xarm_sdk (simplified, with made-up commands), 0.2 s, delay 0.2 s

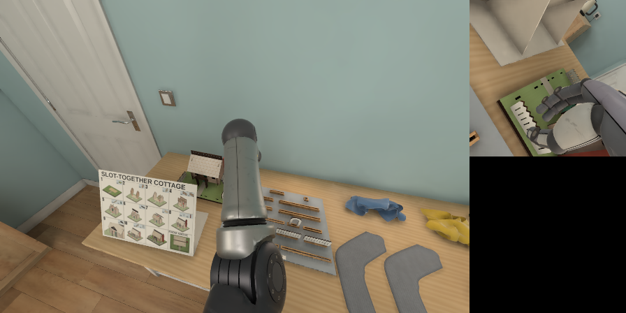R 230 -565 102, 4 4 -100, 96 26 5, 18, tips 13 24 104, 20 54 105, 6 54 105, -8 34 56. Base. Head -75 40. Camera 72 -85 711, 20 -74 -64, -96 -27 0
arm.set_servo_cartesian([230.3, -565.3, 102.0, 177.4, -1.9, 105.1])
arm.set_gripper_position(187)
arm.move_thumb(13.1, 23.9, 104.4)
arm.move_index(19.9, 54.4, 104.9)
arm.move_middle(5.9, 54.0, 104.7)
arm.move_ring(-8.1, 33.7, 55.5)
base.move(0.0, 0.0, 0.0)
head.move(-74.5, 40.0)

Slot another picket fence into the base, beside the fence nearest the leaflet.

arm.set_servo_cartesian([159.3, -534.7, 101.4, 177.8, -1.5, 124.9])
arm.set_gripper_position(185)
arm.move_thumb(13.2, 23.8, 104.3)
arm.move_index(19.8, 54.3, 104.9)
arm.move_middle(6.7, 54.8, 104.7)
arm.move_ring(-8.1, 33.7, 54.8)
head.move(-74.4, 40.0)
